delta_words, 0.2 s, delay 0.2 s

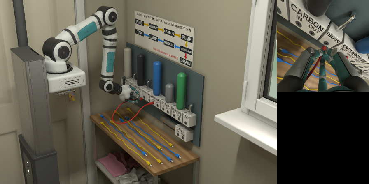R -11 949 2222, 73 52 46, 37 27 -89, 3, tips 0 -6 144, 6 1 142, 1 9 144, -9 9 147, -10 -8 146. Base. Camera 1956, 0 38 93, 100 1 0

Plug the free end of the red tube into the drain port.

R right 8 up 1 away 5 tipaway 0 open 33t500524480i468508469m482467464r527466460l537519461 B500500500
